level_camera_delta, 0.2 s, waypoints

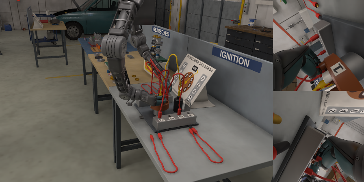R 170 609 1418, -65 11 -76, 76 -2 -65, 12, tips 2 32 122, 19 58 125, 5 60 125, -15 60 123. L 166 574 1224, 88 13 46, -46 -5 89, 7, tips 11 -32 124, 21 -55 126, 7 -54 126, -13 -47 122. Base. Camera 1500, 1 39 92, 100 -2 0

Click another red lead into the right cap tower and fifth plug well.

R489509505503500501489t516535485i501482492m500489495r503491497 L498502500500500501493t508462482i499522489m499513493r501504498 B500500500
